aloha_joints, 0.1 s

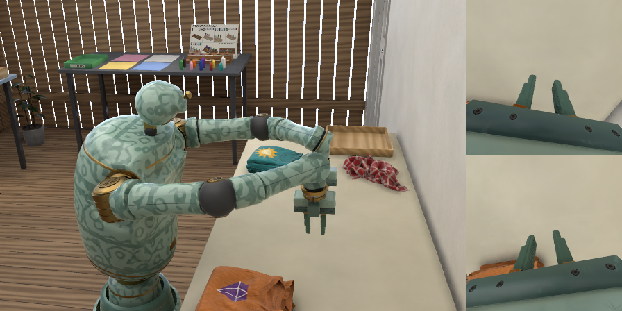R joints 117 17 -101 67 -102 97 -70, 624 -75 163, 5 14 -99, 100 -2 5, 30. L joints 108 15 -84 66 129 -113 -4, 623 72 160, 4 -10 -99, 100 -3 5, 30. Torso joints 222. Base. Camera 678 -1294 919, -21 89 -40, 98 22 -3
[1.881, 0.269, -1.465, 1.152, 2.260, -1.965, -0.068, 0.27, 2.046, 0.290, -1.758, 1.174, -1.776, 1.694, -1.215, 0.27, 0.222, 0.000, 0.000, 0.000]

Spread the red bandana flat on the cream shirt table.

[1.882, 0.268, -1.465, 1.154, 2.260, -1.965, -0.066, 0.27, 2.047, 0.294, -1.757, 1.178, -1.776, 1.694, -1.214, 0.27, 0.222, 0.010, 0.061, 0.004]
